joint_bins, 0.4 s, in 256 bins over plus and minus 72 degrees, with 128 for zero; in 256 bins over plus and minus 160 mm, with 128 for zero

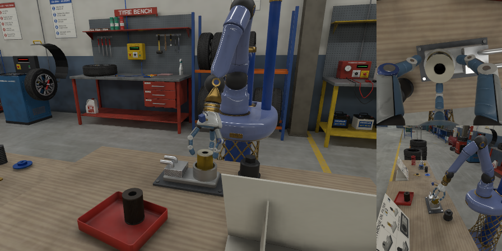R joints -18 26 -24 130 69 11 55, 500 -29 120, 38 -2 -93, -52 -83 -20, 78, tips 0 -48 146, 41 23 146, -39 23 146. Torso joints 593. Camera 1265 181 475, -90 -32 -30, -34 94 -1

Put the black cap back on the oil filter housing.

93 112 96 128 71 146 141 149 128 128 128 128 128 128 128 128 128 128
